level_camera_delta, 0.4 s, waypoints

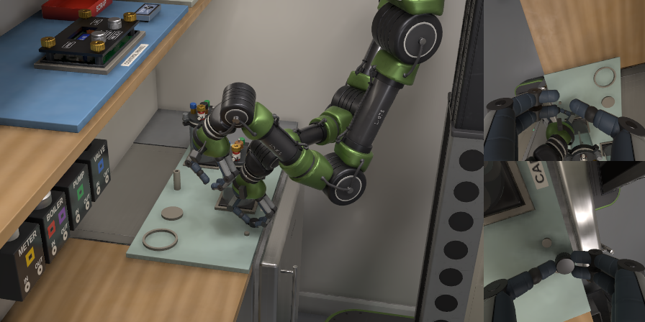R 37 1080 1588, 13 99 -6, 91 -15 -40, 18, tips 0 -19 129, 12 17 131, -12 16 130. L -67 870 1440, 0 100 0, -86 -1 52, 13, tips 0 16 129, 12 -15 131, -12 -15 130. Base. Camera 1117, 0 49 87, 100 0 0

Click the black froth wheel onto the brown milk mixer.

R513382522502484502485t500504498i500497499m500499499 L500500500500500500501t500500500i500500500m500500500 B500500500
